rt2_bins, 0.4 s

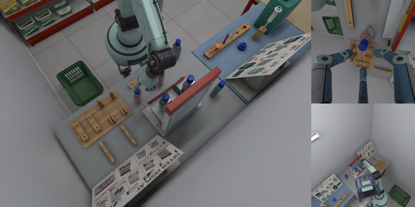R 361 -93 218, -20 -32 -93, 96 -25 -12, 52, tips 0 -34 146, 30 17 146, -29 17 146. Base. Camera 726 -189 975, -31 15 -94, 41 91 1

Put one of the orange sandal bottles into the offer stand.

0 125 126 117 116 129 104 162 128 128 128 128 128 128 128 128 128 128 128 128
